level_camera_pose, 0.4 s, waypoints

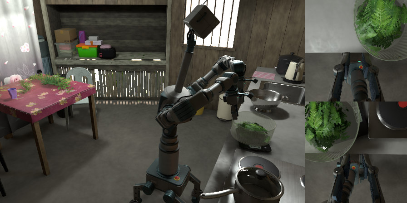R 460 579 1095, 26 96 -4, -45 8 -89, 25. L 570 580 1301, 19 96 -20, -50 -8 -86, 25. Base. Camera 928, 0 41 91, 100 0 0
R615645524526596496455508411025 L643645575519596480450492414025 B500500500

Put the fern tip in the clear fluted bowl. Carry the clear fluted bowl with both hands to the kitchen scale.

done
